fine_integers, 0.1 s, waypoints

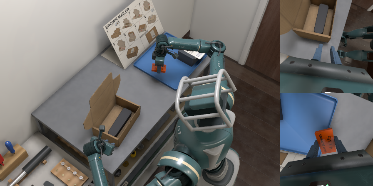R 421 -382 117, 0 -1 -100, -34 94 -1, 49. L 420 176 120, 0 -62 -78, -100 1 -1, 26. Base. Camera -81 859 1666, 27 -53 -80, -88 -47 2
42137,-38245,11690,-5457,30908,-120,4860,41961,17574,12010,18258,-18500,6440,2613,0,0,0

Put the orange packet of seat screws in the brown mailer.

42912,-35528,11819,-8756,30144,-90,4300,41970,17574,12005,18256,-18551,6468,2613,33,23,0
